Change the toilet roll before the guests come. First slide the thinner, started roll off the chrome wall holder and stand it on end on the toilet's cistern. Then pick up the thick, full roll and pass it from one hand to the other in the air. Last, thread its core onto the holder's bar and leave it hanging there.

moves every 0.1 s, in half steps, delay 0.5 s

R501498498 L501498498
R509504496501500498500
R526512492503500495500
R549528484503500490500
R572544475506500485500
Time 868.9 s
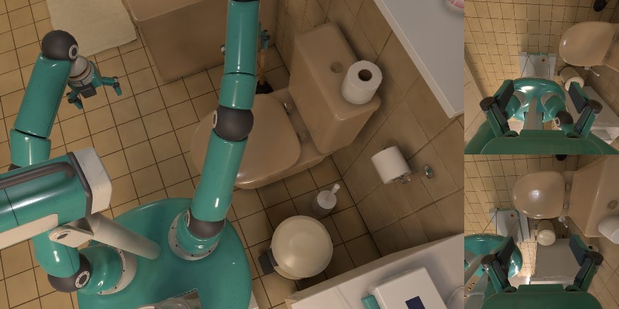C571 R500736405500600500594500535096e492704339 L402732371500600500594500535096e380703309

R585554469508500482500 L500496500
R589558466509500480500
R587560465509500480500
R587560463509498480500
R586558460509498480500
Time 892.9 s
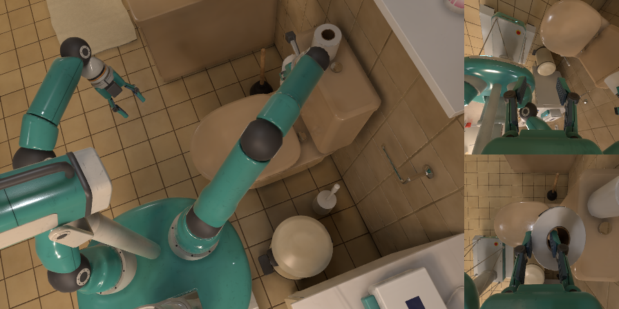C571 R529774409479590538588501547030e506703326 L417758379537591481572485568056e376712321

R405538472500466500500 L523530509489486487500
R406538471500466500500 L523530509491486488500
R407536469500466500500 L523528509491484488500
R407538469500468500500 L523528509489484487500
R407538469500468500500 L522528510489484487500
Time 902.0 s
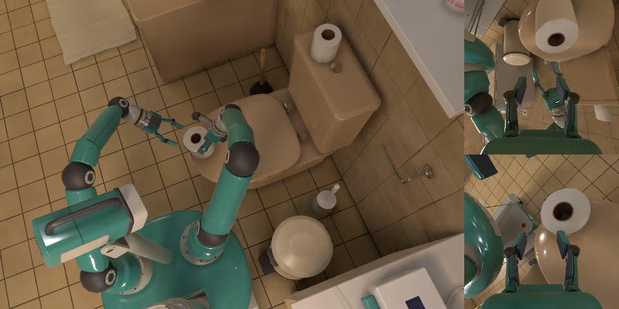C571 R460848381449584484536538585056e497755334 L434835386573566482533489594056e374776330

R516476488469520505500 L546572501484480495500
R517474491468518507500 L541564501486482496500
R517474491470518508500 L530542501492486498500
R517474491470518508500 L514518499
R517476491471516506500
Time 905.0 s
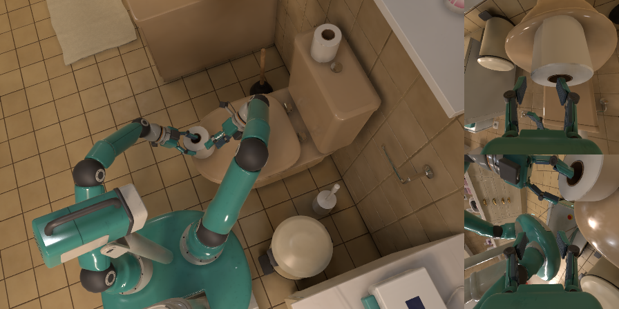C571 R469835376429559462550581531056e503760339 L446862386572569496506499600056e380782334

hold
hold
R499500497497502501500 L498498499500500500466
R498502496494502499500
R496504495490504497500
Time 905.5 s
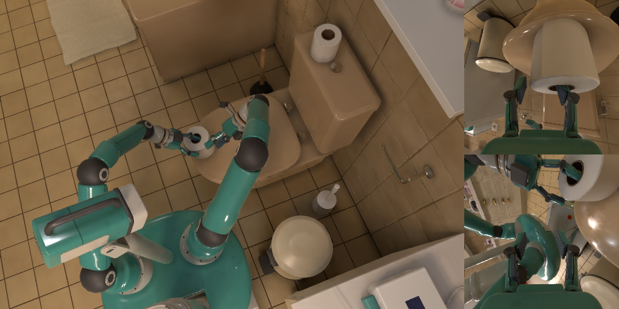C571 R469835376429559462550581531056e503760339 L448866386572569496506499600056e381784335

R495506493489506496500
R494508490485506494500
R493510489481508493500 L501496498
R490510489479508492500 L499490497
R488508488479508492500 L499478495
R486506487480508495500 L490464489503502499500
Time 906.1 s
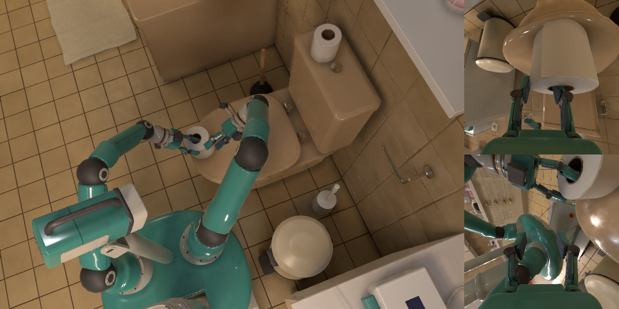C571 R468837375429558460553581524056e503761339 L448866386572569496506499600038e381783335

R484502491480508495500 L479456481505504499500
R481498496480508495500 L455458469513508494500
R477494500480510495500 L437462461519512491500
R474488505479510497500 L430470457527516490500
R471482511479508500500 L436474455531520490500
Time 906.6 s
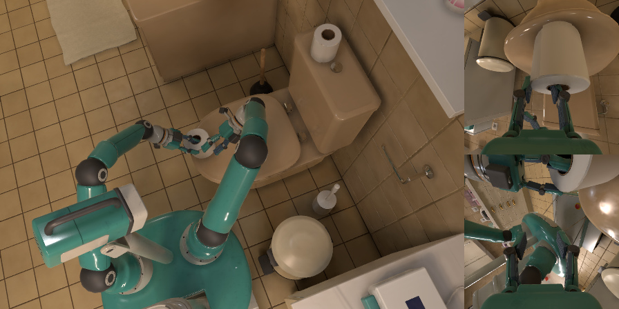C571 R465840372429554455559581505056e503763342 L447862385572569496507499600032e380780333

R468480516480508502500 L445480459531520490500
R466478519479510504500 L452482463531520490500
R466476522478510506500 L455484462533518491500
R466474522480508507500 L455484462533518491500
R466476522481506509500 L457482463533516491500
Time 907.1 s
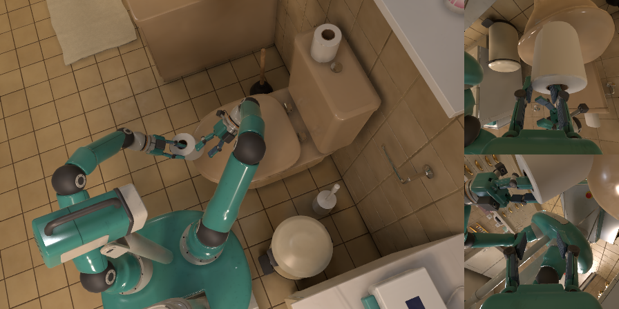C571 R458837373427546450561577483056e501764346 L430853374578563501519475595031e366769324

R467478520481508509500 L455478462536516491500
R468478519480508511500 L453472461536514491500
R469478517480506511500 L454466459536514491500
R468482516480506511500 L458462461536514491500
R467482513480504511500 L462456462536512491500
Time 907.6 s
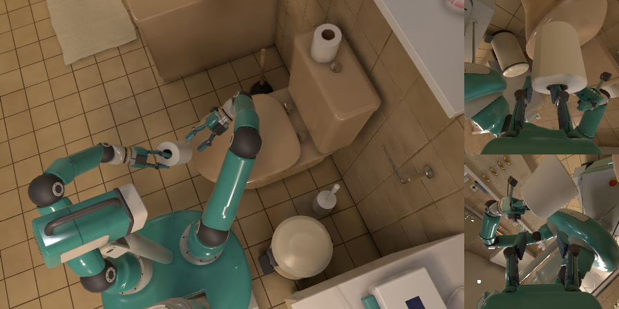C571 R450832378422534448556576466056e498768352 L419849365583556506528450582031e355764315

R464480509480504511500 L472450465536510491500
R463478508481504509500 L483446474536510491500
R465478505483504509500 L499442486536510491500
R468480502484502507500 L510442494534508490500
R478482499490502506500 L517450498526506492500
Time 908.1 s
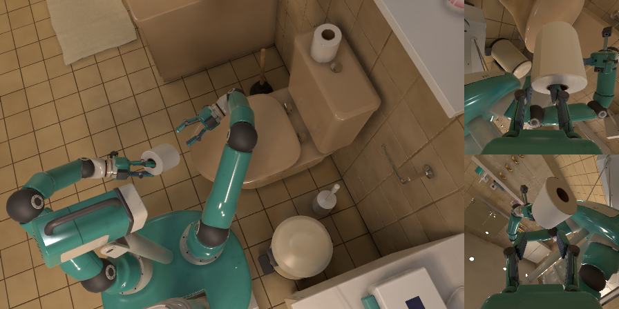C571 R440827383416514447546572447056e495773357 L407839353589544513531422554031e345759302

R485488498494500503500 L513466501517504494500
R494492499496500502500 L506482501509502496500
L502492501
hold
hold
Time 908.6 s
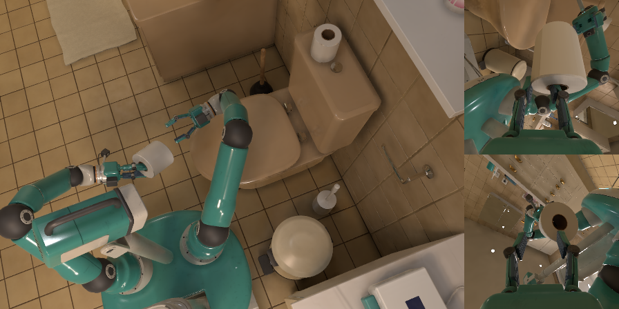C571 R432822384415502448540567437056e492775360 L408826351593533518527408527031e344754292

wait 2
R495498493501502498500
R490496482501504498500
R484494472502508497500
R478492466501508494500
R474492469500506496500
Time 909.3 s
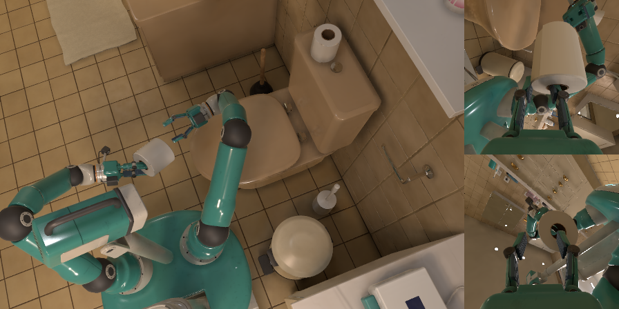C571 R431822384415500448539566436056e492775360 L408825351593531518526407525031e345753292

R473492475501504498500
R475492479
R477492480
R483494485
R487496490
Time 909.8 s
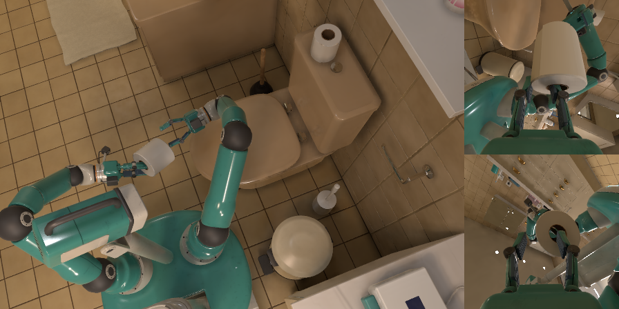C571 R426821378412504453538565434056e492769355 L408825351593531518526407525031e345753292

hold
hold
hold
R502498497500500500466
R503500495
